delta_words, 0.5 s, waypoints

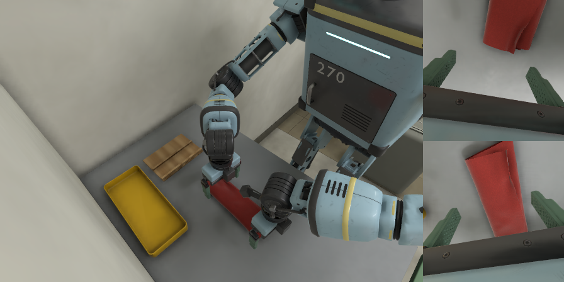R -7 698 434, 0 100 1, 78 0 63, 110. L 120 698 277, 0 100 0, 78 0 63, 109. Base. Camera 772, -4 74 67, 100 6 0

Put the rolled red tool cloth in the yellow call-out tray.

R left 1 down 1 tipaway 0 L left 1 tipaway 0 B500431534
